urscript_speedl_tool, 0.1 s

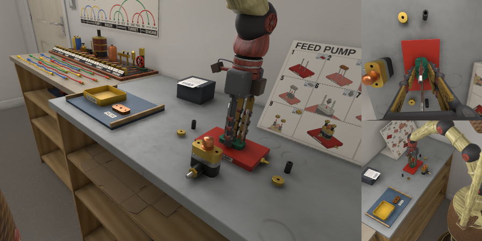R 156 292 507, 0 100 0, 67 0 74, 35. Camera 1194, 3 45 89, 100 -6 0

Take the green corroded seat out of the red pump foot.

speedl(in_tool([0.008, -0.003, -0.078, 0.00, 0.00, 0.00]), a=5)
rq_move(254)
